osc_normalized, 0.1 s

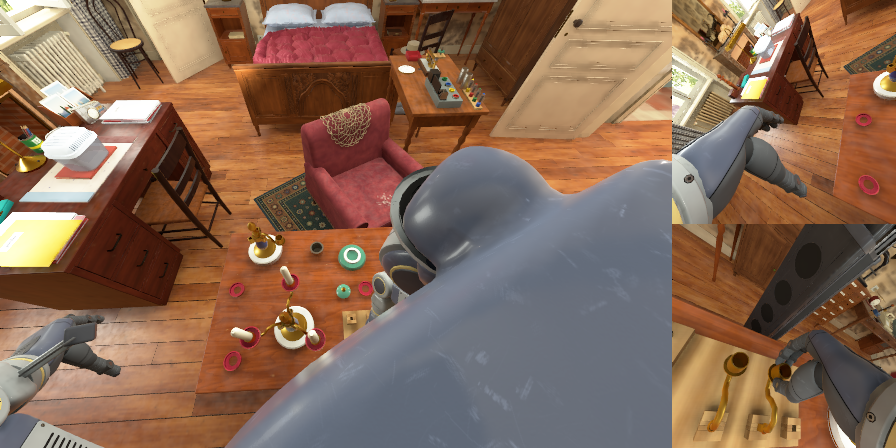R 38 -193 85, 0 0 -100, -55 84 0, 18, tips 15 31 124, 24 63 125, 7 65 125, -10 41 57, -22 41 52. L 421 240 386, 0 0 -100, -100 0 0, 96, tips 15 12 123, 21 -106 124, 4 -106 125, -13 -107 122, -28 -104 102. Base. Head -45 57. Camera 81 -49 870, 38 -38 -84, -71 -71 0

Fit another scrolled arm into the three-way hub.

[-0.001, -0.003, 0.032, 0.000, 0.000, 0.000, 0.92, 0.003, 0.015, -0.006, 0.000, 0.000, 0.000, -0.002, -0.007, -0.004, 0.000, 0.000, 0.000, 0.000, 0.000, 0.000, 0.000, 0.000, 0.000, 0.000, 0.000, 0.000, -1.00, 0.000, 0.000, 0.000, 0.000, 0.000, 0.000, 0.000, 0.000, 0.000, 0.000, 0.000, 0.000, 0.000, 0.000, 0.000, 0.000, 0.000, 0.000, 0.000, 0.000]
